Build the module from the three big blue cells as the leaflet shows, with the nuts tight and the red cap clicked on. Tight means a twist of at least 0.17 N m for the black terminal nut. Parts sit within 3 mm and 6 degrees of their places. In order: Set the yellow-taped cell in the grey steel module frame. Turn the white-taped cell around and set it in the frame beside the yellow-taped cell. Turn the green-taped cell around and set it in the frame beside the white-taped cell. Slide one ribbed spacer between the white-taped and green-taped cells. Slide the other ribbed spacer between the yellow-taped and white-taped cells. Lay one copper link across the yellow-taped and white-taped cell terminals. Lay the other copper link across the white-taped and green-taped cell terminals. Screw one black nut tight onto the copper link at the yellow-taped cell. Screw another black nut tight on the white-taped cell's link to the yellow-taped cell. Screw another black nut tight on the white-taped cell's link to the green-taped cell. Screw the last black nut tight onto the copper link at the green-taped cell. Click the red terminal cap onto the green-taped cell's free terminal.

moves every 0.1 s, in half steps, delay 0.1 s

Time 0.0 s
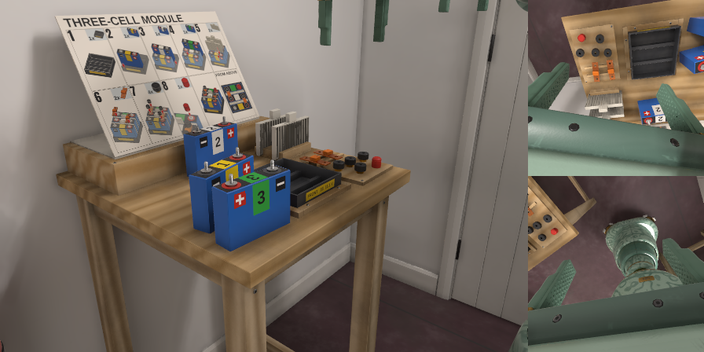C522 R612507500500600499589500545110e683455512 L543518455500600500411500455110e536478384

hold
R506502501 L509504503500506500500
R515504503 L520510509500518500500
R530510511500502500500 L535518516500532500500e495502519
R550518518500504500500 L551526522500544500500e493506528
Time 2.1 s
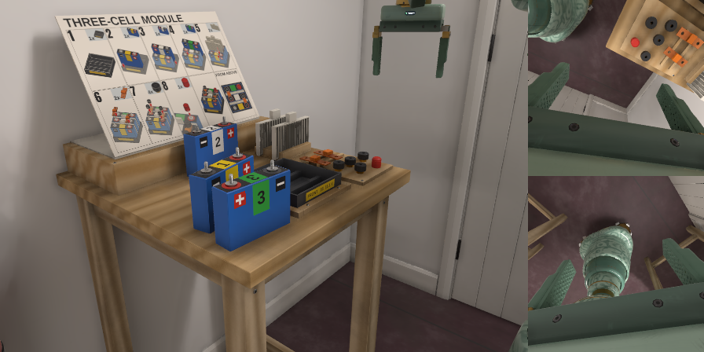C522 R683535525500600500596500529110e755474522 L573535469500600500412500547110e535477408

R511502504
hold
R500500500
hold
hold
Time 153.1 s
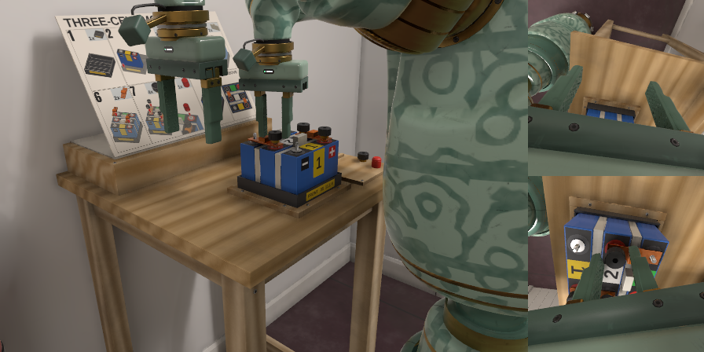C522 R507557438501600500403501524030e557498490 L476543395500600499427500568080e461476326

R501500499500400500500
R501500499500392500500
R500498500499390499500
R500500500499386499500
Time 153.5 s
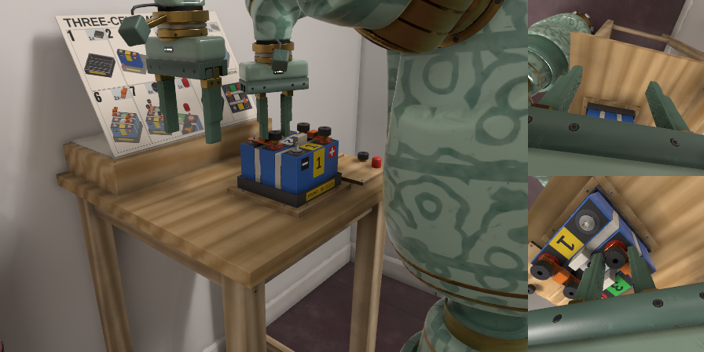C522 R507558438501600500414501449030e556492489 L476543395500600499427501568080e461476326

R500498500500386500500
R503498500499386501500
R503500500499388499500
R500500500499388499500
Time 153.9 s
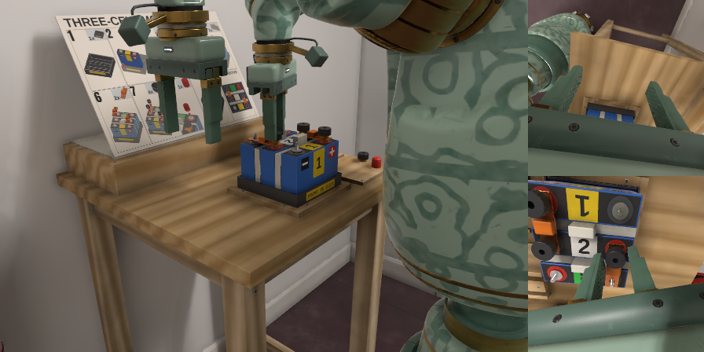C522 R507557438501600500480500402030e556487488 L476543395500600499427501568080e461476326

R500498500500386500500
R501498499500384500500
R503500500499386499500
R500498500499388499500
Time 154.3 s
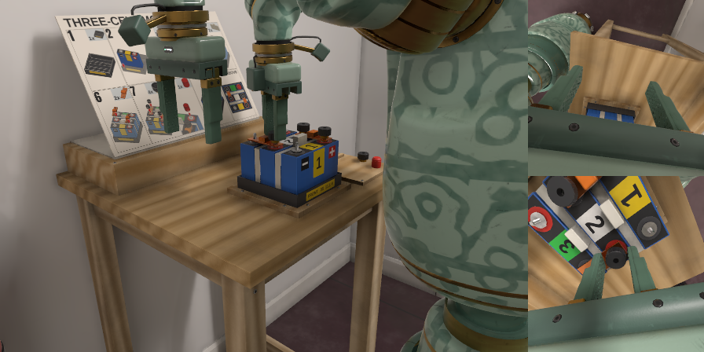C522 R507557438501600500560499420030e556483487 L476543395500600499427500568080e461476326

R500498500499388499500
R501498499499388499500
R501500499497386500500
R500500500499386501500
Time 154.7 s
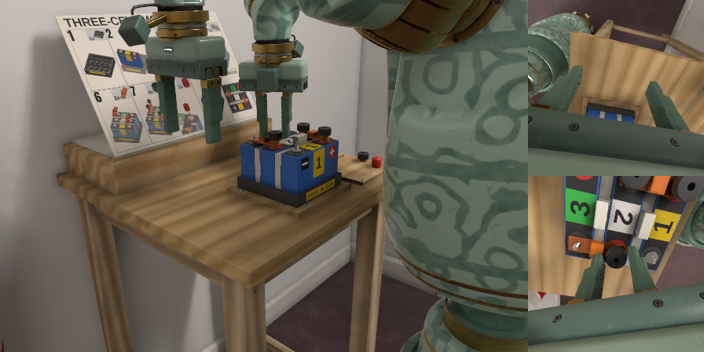C522 R507557438501600500600499490030e556480486 L476543395500600499427500568080e461476326

R501498501500386500500
R503498500500390500500
R501498499499394499500
R500498500499410499500
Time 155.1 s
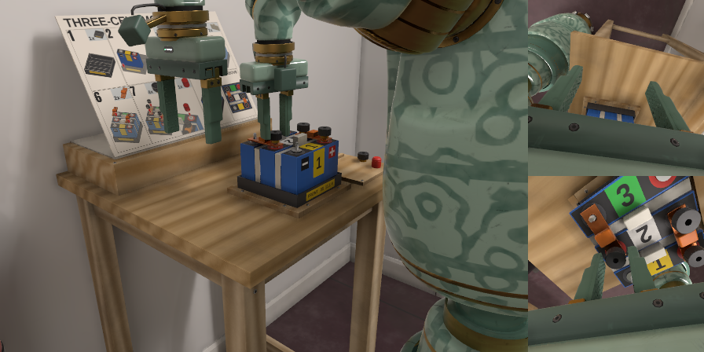C522 R507557438501600500576500566030e556477485 L476543395500600499427500568080e461476326

R500500500500434500470
R500500500500486500500
R501500499500538500500
R501500499500578500500
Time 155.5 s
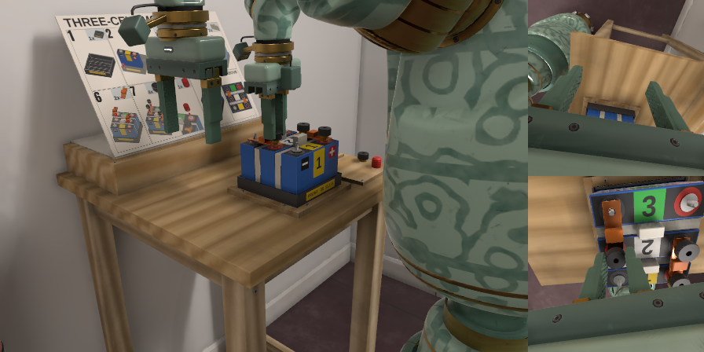C522 R507557438501600500565500576023e556477485 L476543395500600499427500568080e461476326

R501500499500598500500e501514507
R501500499501608501500
R501500499501612501500
R500500500500614500500
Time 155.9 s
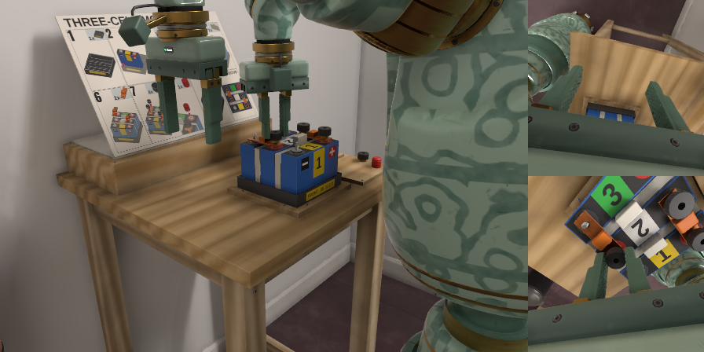C522 R507557438501600500600499509023e556479486 L476543395500600499427501568080e461477326

R500500500500614500500
R500500500501614501500
R500500500501614501500e500520506
R500500500501612501500
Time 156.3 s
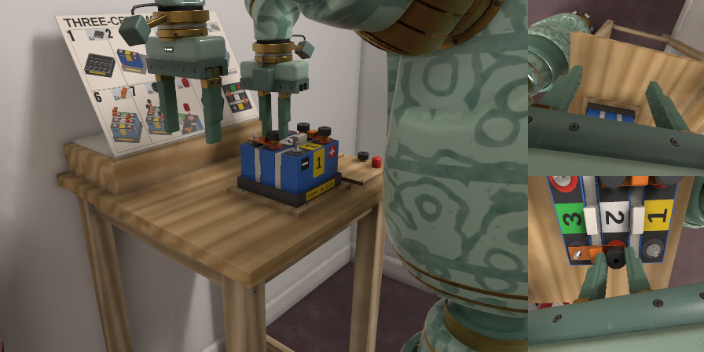C522 R507557438501600500573499432023e556482487 L476543395500600499427500568080e461476325

R499500499501612501500
R499500499501614501500
R499500499501614501500
R499500499501614501500
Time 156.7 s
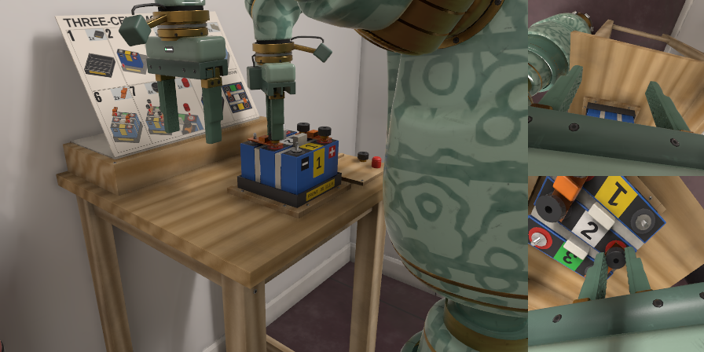C522 R507557438501600500498500400023e556486488 L476543395500600499427500568080e461476326

R500500500501614501500
R500500500501614501500
R500500500503614500500
R500500500503614500500e500530503
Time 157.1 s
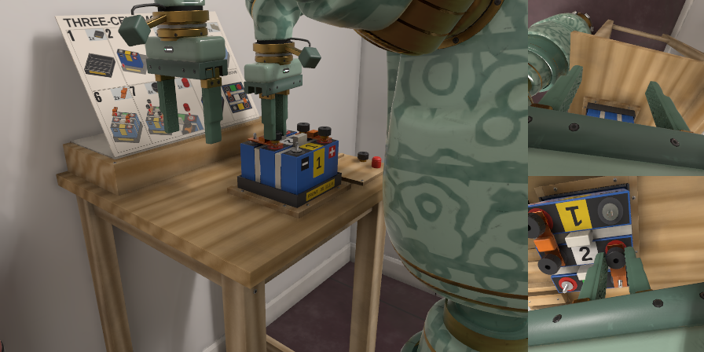C522 R507558438501600500425500434023e556491489 L476543395500600499427500568080e461476326

R500500500500614500500
R500498500500612500500
R500498500500608500500
R500498500501592501500
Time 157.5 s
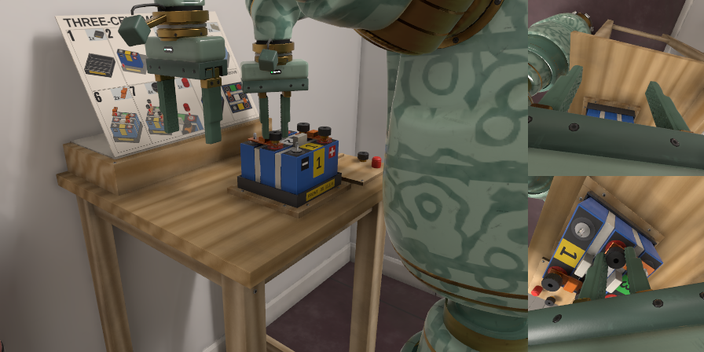C522 R507558438501600500400501509023e556497490 L476543395500600499427500568080e461476326

R500498500501564501510
R500498500500512500507
R500500500500462500500
R501500499500424500500
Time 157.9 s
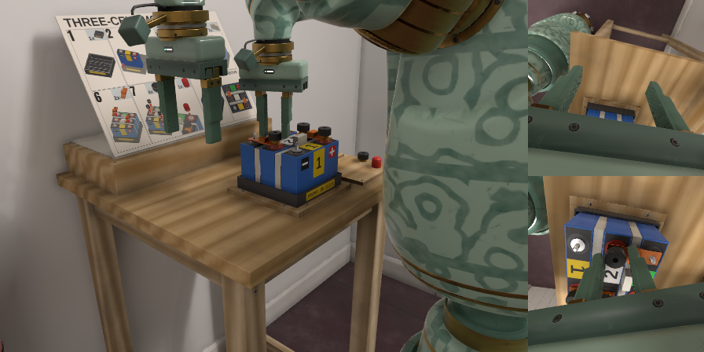C522 R507558438501600500403501524030e556498490 L476543395500600499427500568080e461476326

R501498499500400500500
R501500499499390499500
R501500499499388499500
R500500500500386500500
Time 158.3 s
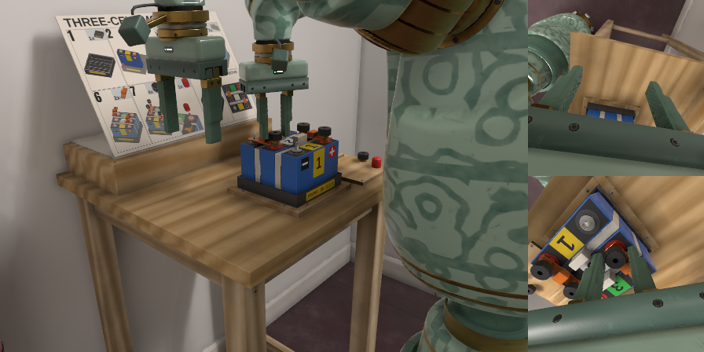C522 R507558438501600500414501449030e556492489 L476543395500600499427501568080e461476326

R501498501500388500500
R501498501500386500500
R501498499499386499500
R501498499499386499500
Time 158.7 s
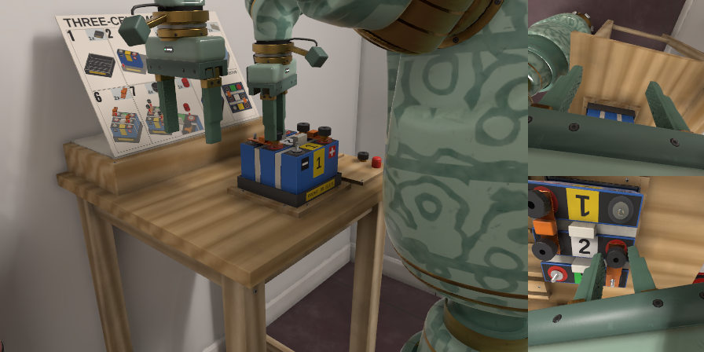C522 R507557438501600500481500402030e556487488 L476543395500600499427501568080e461476326

R500500500499388499500
R500500500497386500500
R501498499499386501500
R503498500500386500500
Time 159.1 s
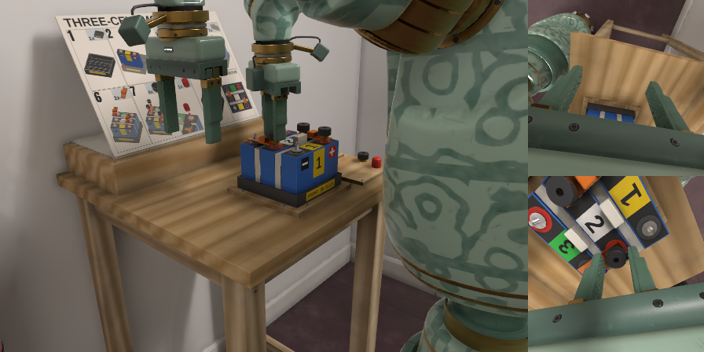C522 R507557438501600500560499420030e556483487 L476543395500600499427501568080e461476326

R503500500500388500500
R500498500499388499500
R500498500499384499500
R500498500499386499500
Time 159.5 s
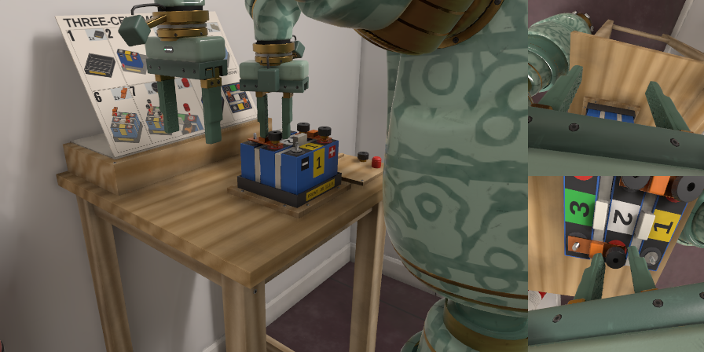C522 R507557438501600500600499491030e556480486 L476543395500600499427501568080e461476326

R500498500500388500500
R500500500500388500500
R501500499499394499500
R501498499499410499500
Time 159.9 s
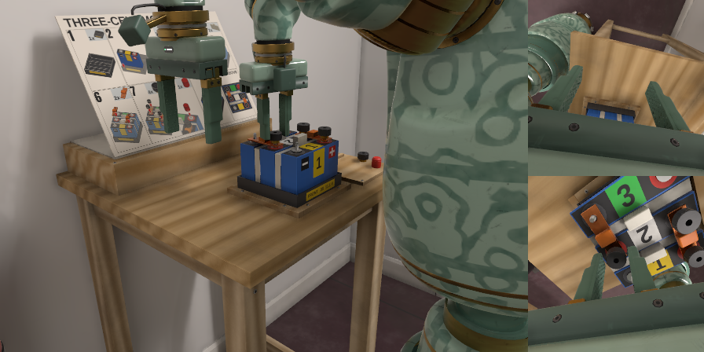C522 R507557438501600500575499566030e556477485 L476543395500600499427501568080e461476326

R500498500500430500500
R501500499500460500500
hold
hold
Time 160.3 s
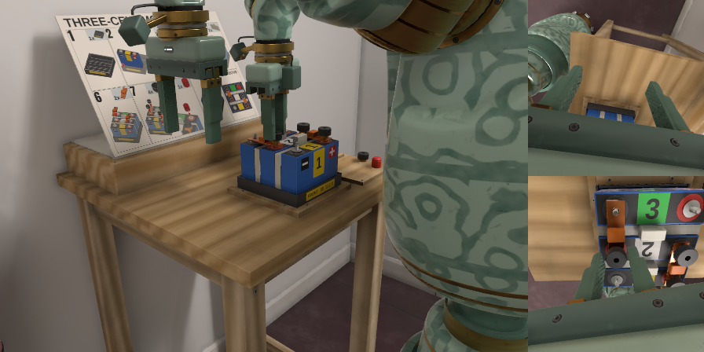C522 R507557438501600500550500587030e556476484 L476543395500600499427500568080e461476326

hold
R501498501500526500470
R501498501500554500500
R500500500501580501500
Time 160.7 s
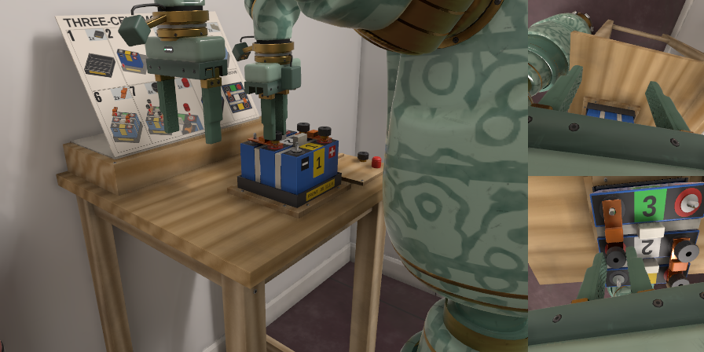C522 R507557438501600500565499576022e556477485 L476543395500600499427500568080e461476326

R500500500501600501500
R500500500501610501500e502514509
R500500500500612500500
R500500500500614500500
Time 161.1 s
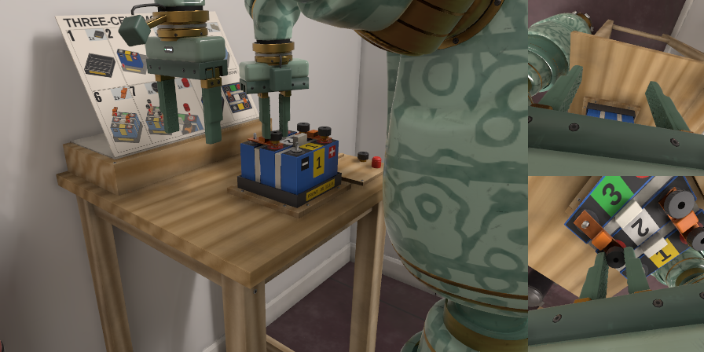C522 R507557438501600500600499509021e556479486 L476543395500600499427501568080e461477326

R500500500501614501500
R500500500501614501500
R500500500501614501500
R500500500501614501500
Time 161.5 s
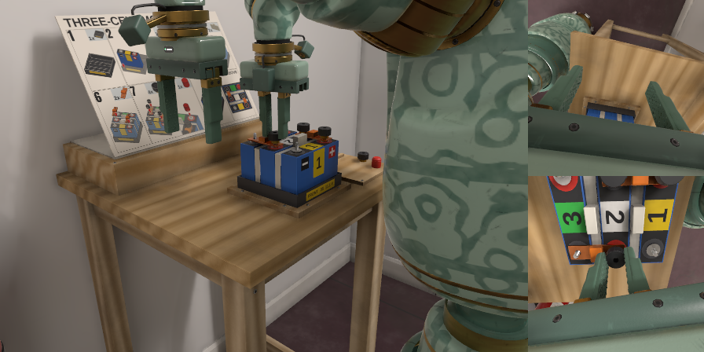C522 R507557438501600500573499432021e556482487 L476543395500600499427500568080e461476325

R500500500501614501500
R500500500501614501500e502524509
R500500500501614501500
R500500500501616501500
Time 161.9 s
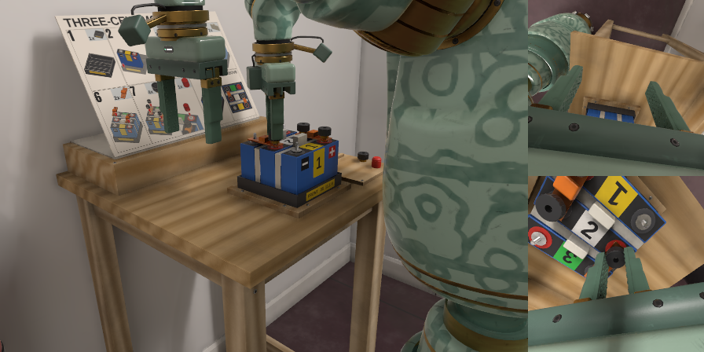C522 R507557438501600500498500400021e556486488 L476543395500600499427500568080e461476325

R500500500501614501500
R500500500501612501500
R500500500501614501500
R500500500501614499500
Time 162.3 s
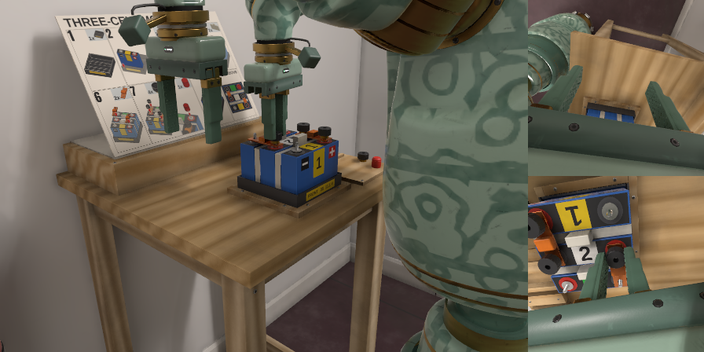C522 R507557438501600500425500434021e556491489 L476543395500600499427500568080e461476326

R500500500501614499500
R500500500501612501500
R500500500501606501500
R499498499500590500500
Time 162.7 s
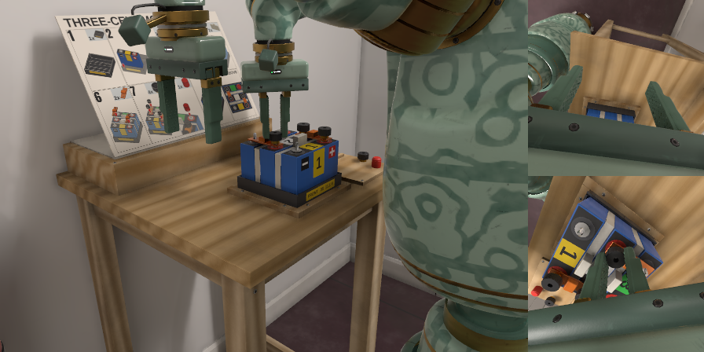C522 R507558438501600500400501510021e556496490 L476543395500600499427500568080e461476326

R499498499500564500510
R499498499500514500509
R501500499500462500500
R501500499500422500500
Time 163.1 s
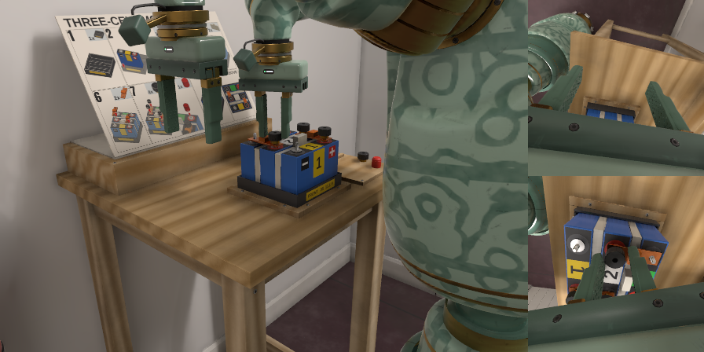C522 R507558438501600500403501523030e556496490 L476543395500600499427500568080e461476326

R503500500499402499500
R500498500499390499500
R500500500500388500500
R501498499500388500500
